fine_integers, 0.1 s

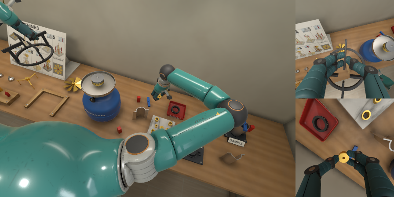R 510 -313 840, 21 0 -98, -57 82 -12, 16, tips 0 -21 145, 12 13 146, -12 11 146. L 492 257 1129, 41 -22 -89, -49 -87 -1, 0, tips 0 8 145, 12 -7 146, -12 -7 146. Camera -40 -218 1502, 62 -4 -79, 9 -99 11
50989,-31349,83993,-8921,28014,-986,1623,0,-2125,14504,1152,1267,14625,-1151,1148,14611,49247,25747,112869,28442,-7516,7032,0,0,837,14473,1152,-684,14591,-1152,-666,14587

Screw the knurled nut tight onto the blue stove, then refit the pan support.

50599,-30155,87023,-10390,26389,-1496,141,0,-897,14102,1152,287,14230,-1152,246,14223,49186,25743,112987,28465,-7520,6984,0,0,-2456,12275,1151,2120,12893,-1151,2542,12379
